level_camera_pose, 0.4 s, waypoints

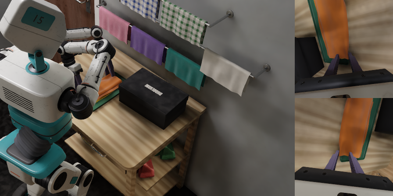R -268 1452 1521, 31 91 -29, 67 -42 -61, 41. L -116 1452 1681, 31 91 -28, -68 42 61, 39. Base. Camera 1480, 5 70 72, 100 -7 0
R433863630531591471567458439041 L471863670531591472432542561039 B500500500

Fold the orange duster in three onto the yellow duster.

R434862629531591471567458439038 L472862669531591472433542561039
